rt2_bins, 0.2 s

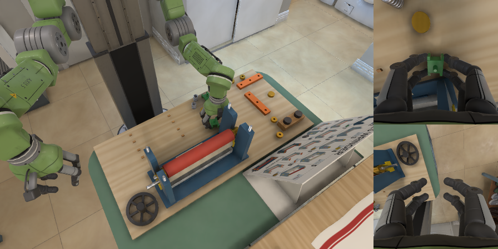R 516 -357 263, 0 1 -100, -20 -98 0, 33, tips 18 -25 147, 18 24 146, -18 24 147, -18 -24 146. L 455 165 30, 0 0 -100, 33 95 0, 25, tips 18 20 145, 18 -21 146, -18 -21 145, -18 20 145. Base. Camera 851 -181 800, -48 26 -83, 51 86 -3

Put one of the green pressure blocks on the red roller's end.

0 128 128 128 128 128 128 189 128 128 128 128 128 128 128 128 128 128 128 128 129 128 135 128 128 128 234 128 128 128 128 128 129 128 128 129 128 130 130 128 128 128
